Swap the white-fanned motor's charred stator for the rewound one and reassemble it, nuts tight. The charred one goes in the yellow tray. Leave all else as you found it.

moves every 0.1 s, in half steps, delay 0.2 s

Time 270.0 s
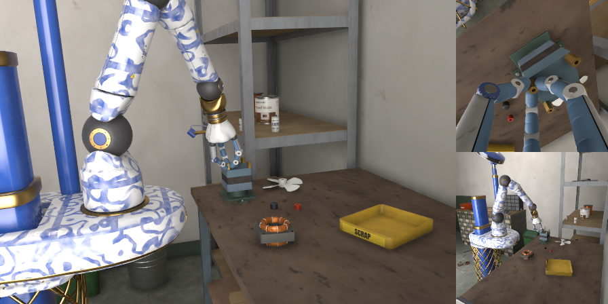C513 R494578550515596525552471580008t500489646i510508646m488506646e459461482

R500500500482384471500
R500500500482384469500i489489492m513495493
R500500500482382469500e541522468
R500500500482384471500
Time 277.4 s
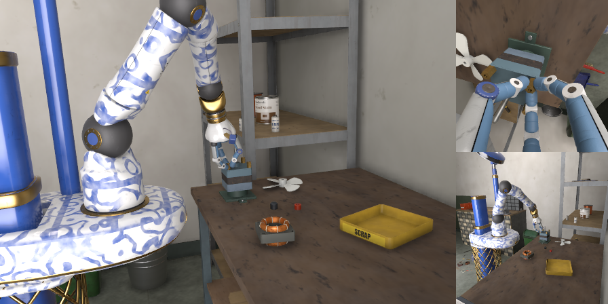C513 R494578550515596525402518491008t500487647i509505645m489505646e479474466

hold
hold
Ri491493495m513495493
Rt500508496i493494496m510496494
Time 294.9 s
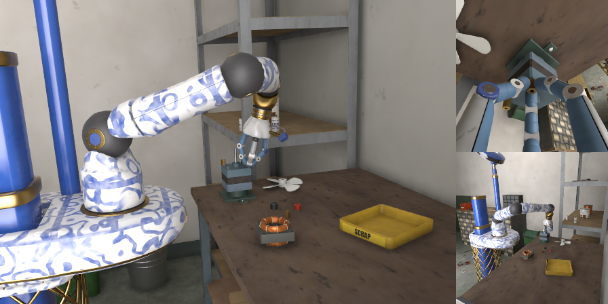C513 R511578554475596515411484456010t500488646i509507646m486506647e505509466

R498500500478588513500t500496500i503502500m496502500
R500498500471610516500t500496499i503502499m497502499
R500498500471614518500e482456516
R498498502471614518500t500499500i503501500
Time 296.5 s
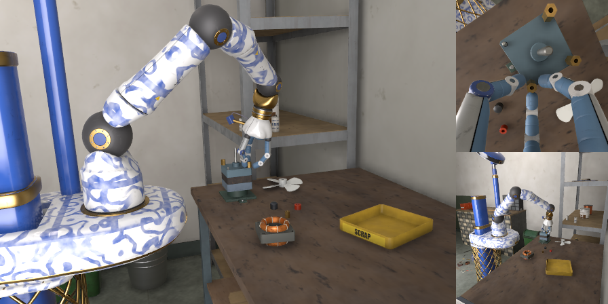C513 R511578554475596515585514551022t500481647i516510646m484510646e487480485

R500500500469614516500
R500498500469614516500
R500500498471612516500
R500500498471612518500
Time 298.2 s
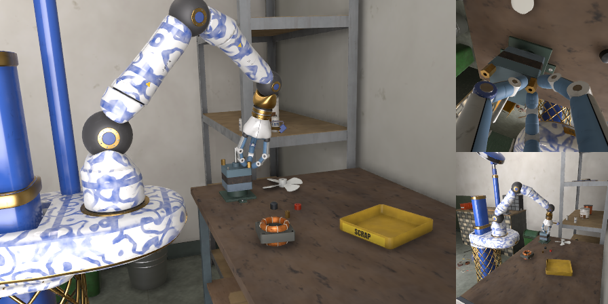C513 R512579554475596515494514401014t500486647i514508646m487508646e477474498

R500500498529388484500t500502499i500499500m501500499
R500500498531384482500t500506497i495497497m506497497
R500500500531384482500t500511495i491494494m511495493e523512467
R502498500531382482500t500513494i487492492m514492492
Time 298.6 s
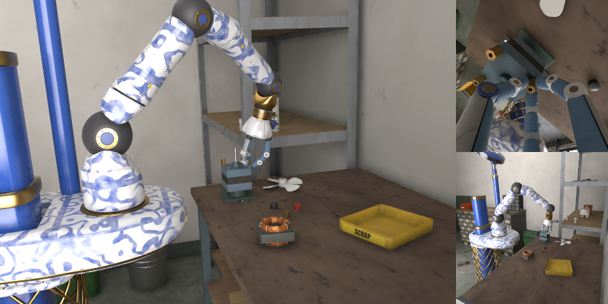C513 R511579554475596515555527421012t500486647i512507647m488506647e480475494

R502498500531382482500m512492493
R500498500531382482500i489493494
R500498500531384482500e527520468
R500498500531384484500
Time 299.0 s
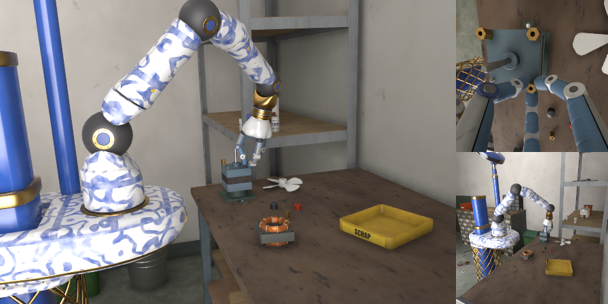C513 R511579554475596515597526497008t500487647i510506645m489506646e485478487

R500500500531384484500
R500500500531384482500
R500498500531382482500e529532466
R500500500531384484500i488491492
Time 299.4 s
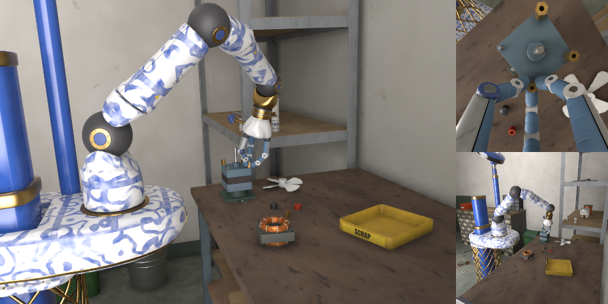C513 R511578554475596515566506575008t500488646i511507646m490506646e490483481

R500500500531384484500
R500500500531384482500
R500500500531382482500e528544472
R500500500531384484500
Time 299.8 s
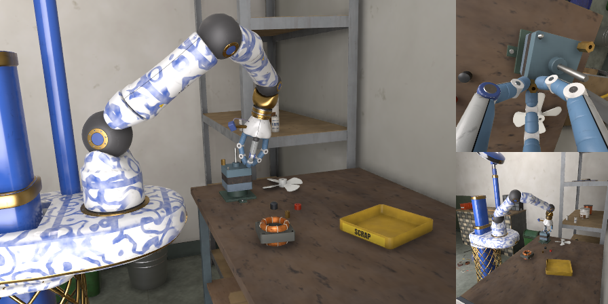C513 R511578554475596515486481597008t500489646i511507646m489506646e496491474

R500500500531384484500
R498500500531384482500t500509496i489489491m514493492
R498500500531384482500e523550481
R498500500531382482500
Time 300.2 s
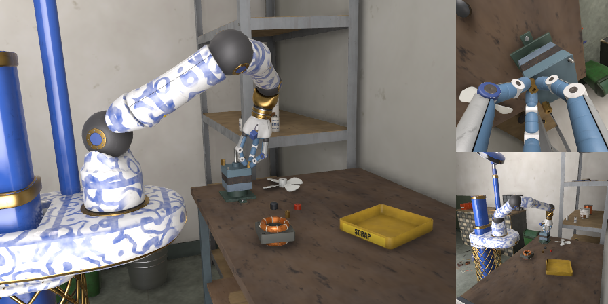C513 R511578554475596515417471547008t500490646i510508646m488506647e501500469

R500500500531382484500
R500500500527392484500i491490493m515494491
R500500500518432490500e511530494
R500500498507474497500
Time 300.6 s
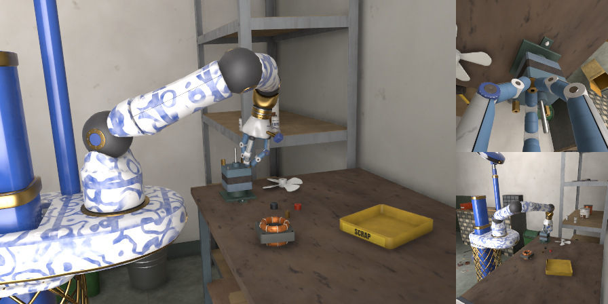C513 R511578554475596515409482462008t500489646i509507645m488506647e505510466

hold
Ri492491495m516494491
Rt500508496i494493496m512495493
Rt500503499i498498499m504498498
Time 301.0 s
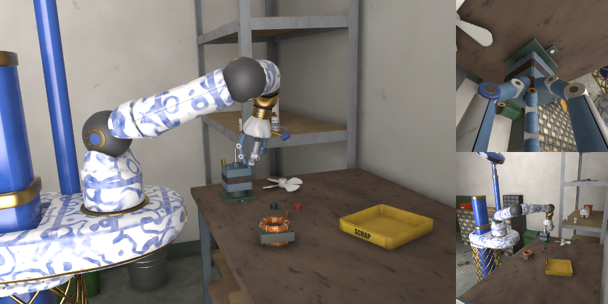C513 R511578554475596515419488443008t500489646i510506645m488506647e506511466

R500500498500504500500t500499500i501500500m499500500
Rt500499500i501501500m499501500
R500500500498508502500t500498500i502501500m499501500
R498500500489546508500t500498500i502501500m499501500
R498500500478588513500t500496499i504502500m497502499
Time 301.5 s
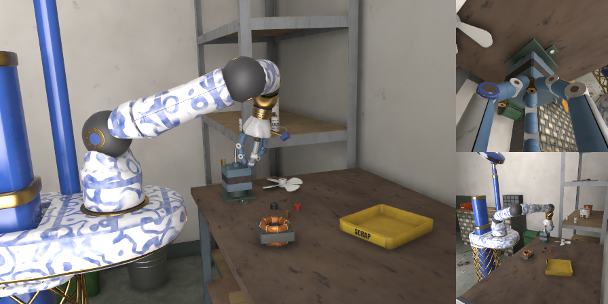C513 R512578554475596515417487446012t500487647i511507645m485507647e506511466

R498498500471610516500i503501500e484458512
R500498502471614518500i501500500
R500500500471614518500t500498500m499501500
R500498500471614516500i501500501
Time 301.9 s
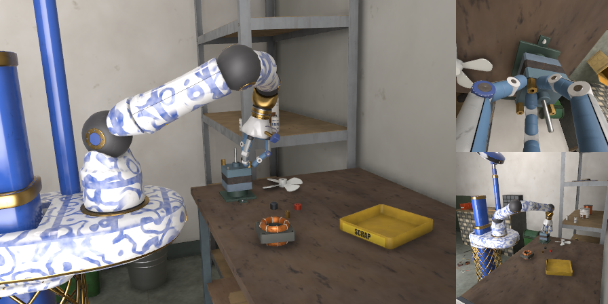C513 R511578554475596515405472517019t500483646i514508645m483508646e503503468

R498498500469614516500i502501501e479458521
R500498500469614518500
R500500500471612518500i502501501m501501500
R500500502471612516500
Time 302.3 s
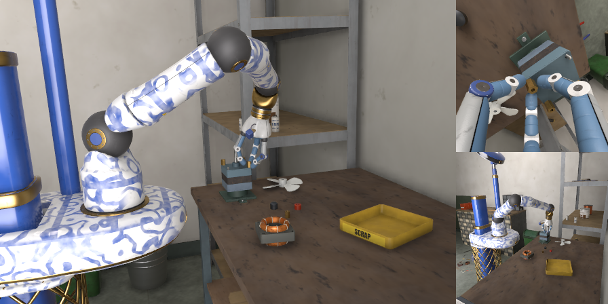C513 R511578554475596515455475586021t500482646i515509646m483509647e498493472

R500500500471614516500
R502498500471614518500
R500498500471612518500e476474527
R500500500469614516500
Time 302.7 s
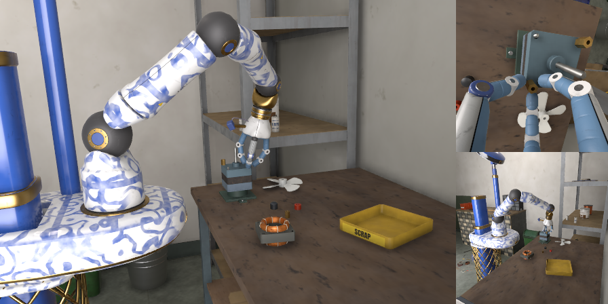C513 R511578554475596515536495593021t500482646i516509646m484510647e492485479

R500500500469614516500
R500500500471614516500
R500500500471612518500e480482525
R500500500471612518500
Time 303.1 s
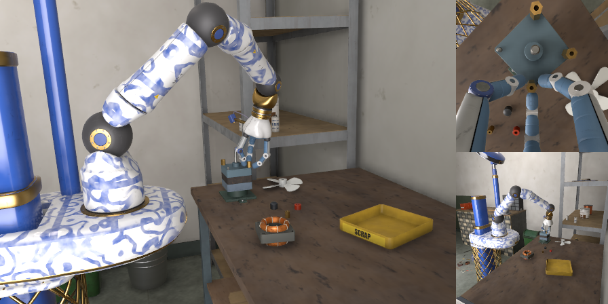C513 R511578554475596515592519535021t500482646i516509646m484510647e486480485

R500500500471614516500
R500498498469614516500
R500498498469614518500
R500500500471612518500e483490522
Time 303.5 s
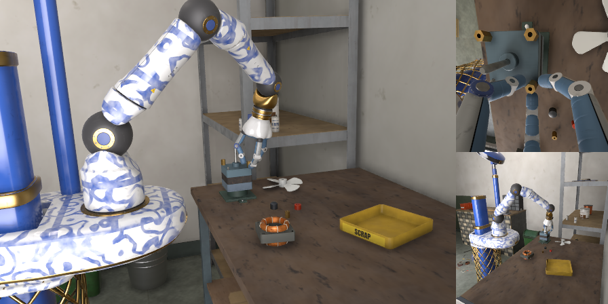C513 R511578554475596515583529452021t500482646i516509646m484510647e482476491

R500500500471612516500
R500500498471606516500
R500500500482568510500
R500498500493526503500
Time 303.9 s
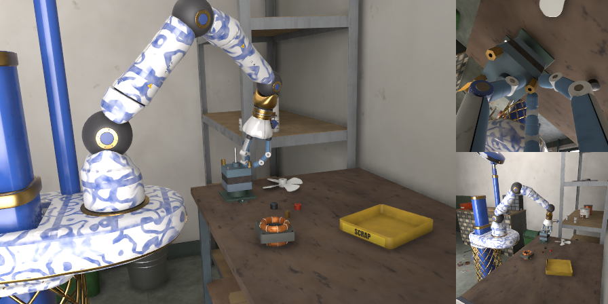C513 R512579554475596515517520404021t500482646i516509646m484510647e478474497

hold
hold
R500500500500498500500t500502500i498499500m502498500
R500500500500496500500t500504500i496498500m504497500
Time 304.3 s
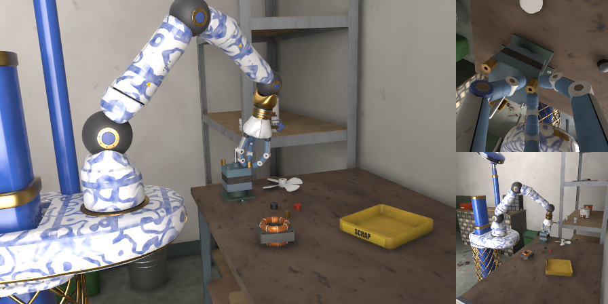C513 R512578554475596515506517402021t500482646i516509646m484510647e477474497

hold
R500500500502492498500t500504500i496498500m504497500
R500500500513454492500t500504500i496498500m504497500
R500500500524410485500i496498500m502499500
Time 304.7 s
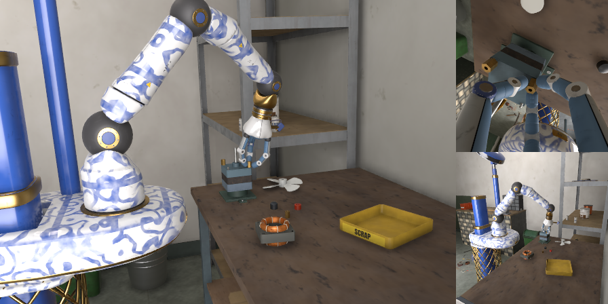C513 R512578554475596515509518402013t500486646i512507646m487507647e477474497

R500500500529388484500t500499500i498499500m501500499e522512471
R500500500529384482500t500504498i496496497m507497496
R500500500531382482500t500508496i491494494m512494494
R498498500531382482500t500512494i488492492m515492492
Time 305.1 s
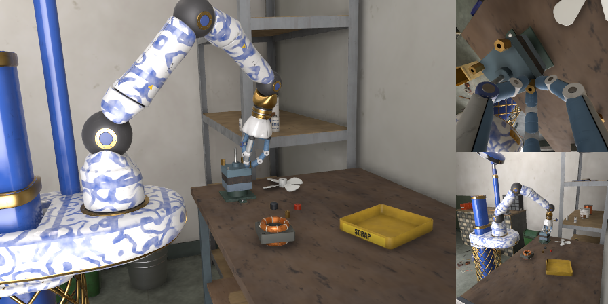C513 R512578554475596515573529438011t500485647i511507647m487506647e481476492

R500498500531384484500e527518468
R500500500531384484500m513493493
R500500500531382482500
R498498500531382482500m512493493
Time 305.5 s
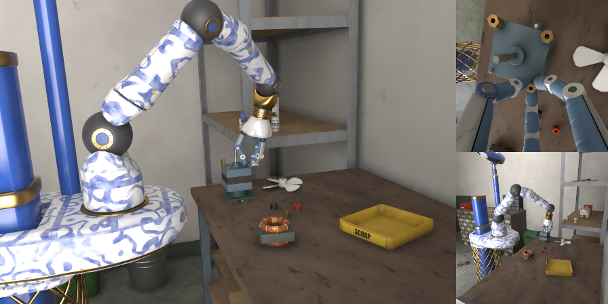C513 R511578554475596515595522522008t500487646i510506646m490506646e486479486

R498498500531384484500e529528466
R498500500531384484500
R500500500531384482500i487492492m512492493
R500500500531384482500e529538468
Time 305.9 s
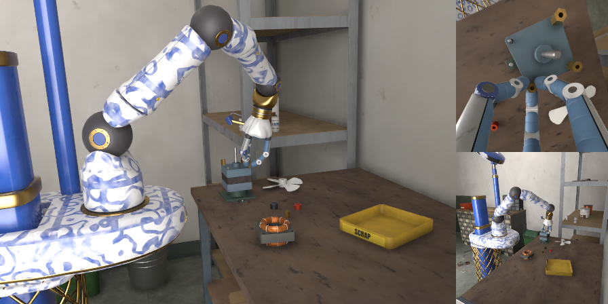C513 R511578554475596515546498589008t500488646i510507646m490506646e491484479

R500500500531382484500
R500500498531384484500
R500500500531384482500t500508496i487490491
R500500500531384482500e526546475
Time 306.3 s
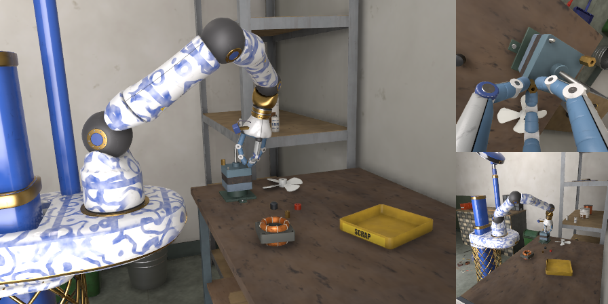C513 R511578554475596515462476589008t500489645i510508647m489506646e497492473

R500500500531382482500
R500500500529384484500
R500500500529384484500t500507497i488489492m514493492e523550483
R500500500529392484500
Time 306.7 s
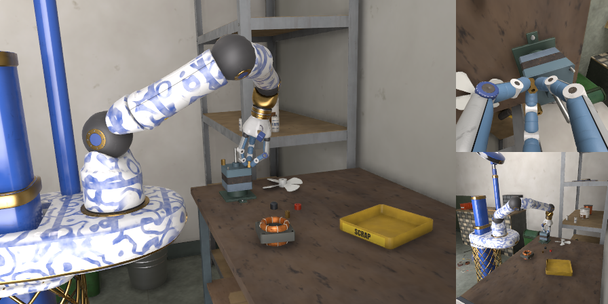C513 R511578554475596515407472524008t500489645i509507646m488505647e502502469

R500500500520430491500
R500500500507472497500i490489492m516494491
Rt500506497i493490494m514495492
Rt500505498i495491495m512496493
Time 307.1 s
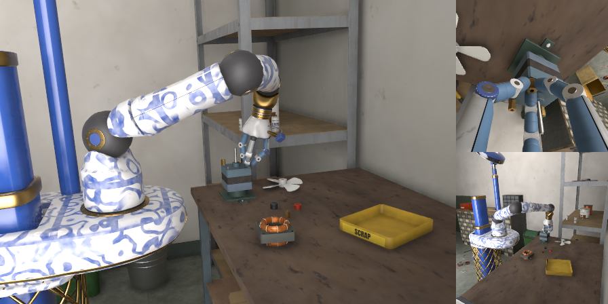C513 R511578554475596515407480470008t500488645i508507646m488505647e505508467

Rt500503499i496494497m509497496
R500500500502502500500t500501500i498498499m503499499
R500500500500504500500t500500499i499501500m499500500
Rt500499500i500501500m499500500
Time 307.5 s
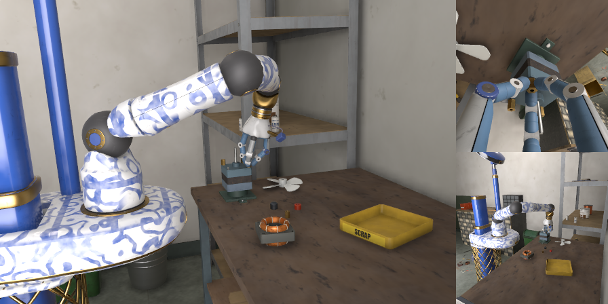C513 R511578554475596515407480471009t500488646i510507646m488506647e505508467

R500500500498508502500t500498500i501501500m498501500
R500500500489546506500t500498500i502501500
R500500500478588513500t500496500i503502500m497502500e487468508
R498498500471608516500t500498500
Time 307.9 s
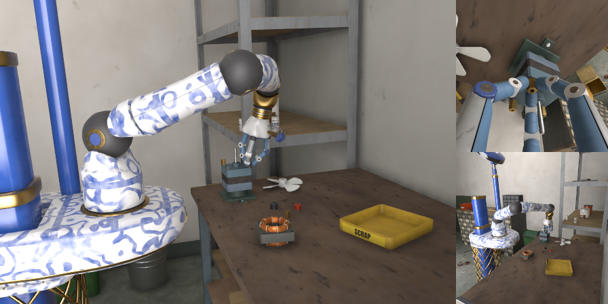C513 R511578554475596515404477485013t500486646i511508646m486507648e504506467

R500498500471614518500t500499500
R500500500471614516500t500499500i502500500m498501499
R500500500471614516500t500498501i503500500m499501499e479460519
R500498500469614518500m500501499
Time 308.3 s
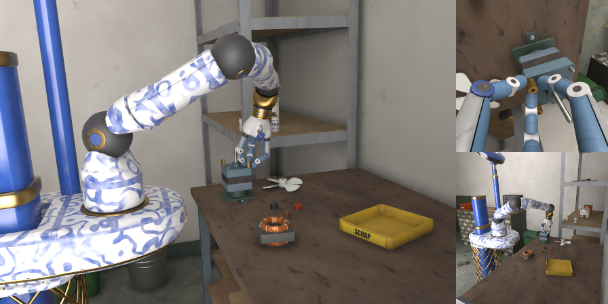C513 R511578554475596515428471563018t500484645i513510646m483508647e500496471

R500498500471614518500
R500500500471614516500
R498500500471612516500t500499500
R500498500471612518500e476472527
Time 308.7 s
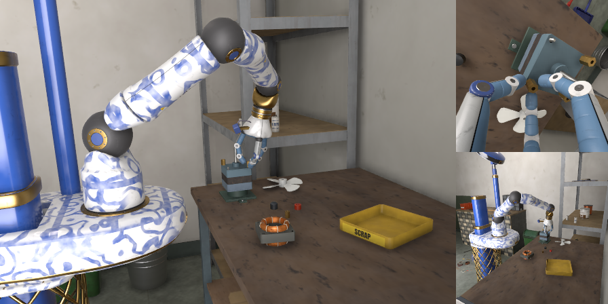C513 R511578554475596515504485599021t500482646i516510646m483509647e494488476

R502498500471614518500
R500500500471614518500
R500500500469612516500
R500500500469612518500e478478529
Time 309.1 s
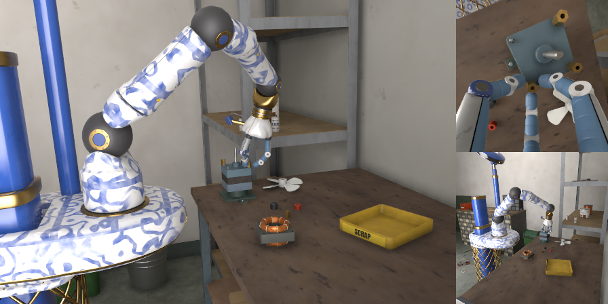C513 R511578554475596515576510564022t500481646i516510646m483509647e489482482

R500500500471612518500
R500500500471614516500
R500498500469614516500
R500498500469614518500e480488525
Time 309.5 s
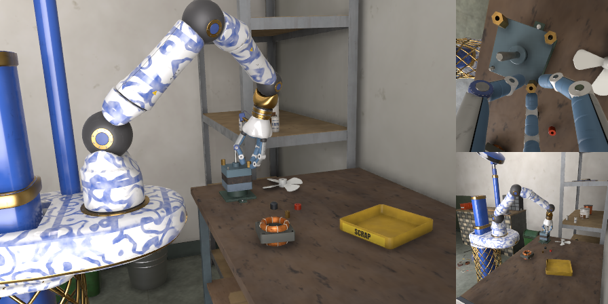C513 R512578554475596515595528485022t500481646i516510646m483509647e484477489

R500500498471612518500
R500500498471612516500
R500500500469614516500
R500500500469614518500
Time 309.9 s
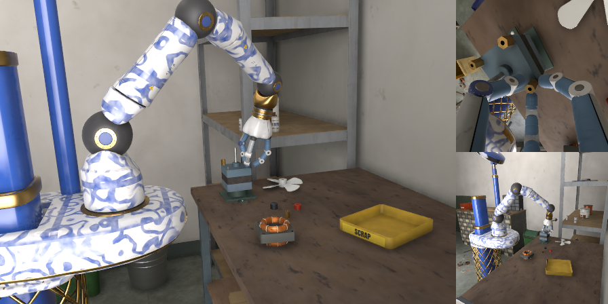C513 R512578554475595515547526416022t500481646i516510646m483509647e479475494

R500500498471606516500
R498498498482566510500
R498500500493526503500
R500500500
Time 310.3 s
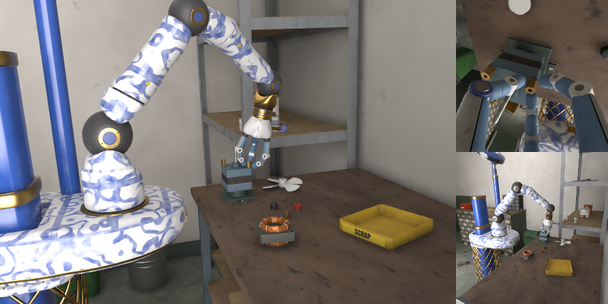C513 R511578554475596515478510403022t500481646i516510646m483509647e476473499

hold
Rt500502500i499499500m502499500
R500500500500498500500t500504500i497498500m504498500
R500500500500496500500t500504500m504498500
Rt500504500i497498500m505498500
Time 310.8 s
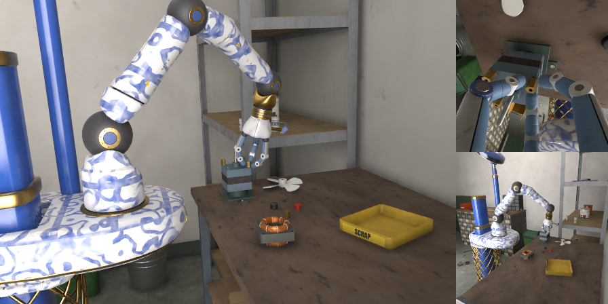C513 R511578554475596515477509403019t500482646i515509646m485508647e476473499

R500500498502492498500t500504500i497498500m505498500
R500500500513452492500t500504500i497498500m505498500e510504483
R500500500524410485500t500499500i497498500m500500499
R502500500529388484500t500501500i500499500m502499499
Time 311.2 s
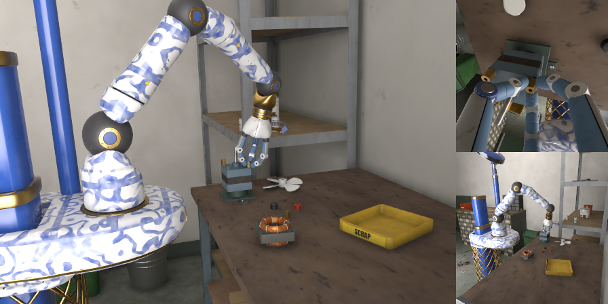C513 R511578554475596515492513401012t500486647i512507646m488507647e476474498

R500498500531384482500t500506497i495497497m508496496
R500498500531384482500t500511495i491494494m513493493e523510469
R500500500531382482500t500512494i487492492m516491491
R502500500531384482500m514492492
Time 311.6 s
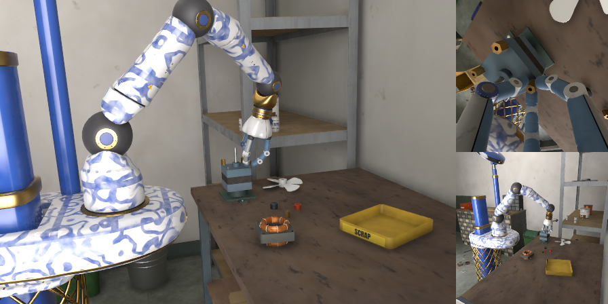C513 R511578554475596515568528433010t500487647i511507646m489506647e480475493

R500498500531384482500i488493493
R500498500531384484500t500512494i489494494e527520469
R500498502531382484500
R500498500531382482500
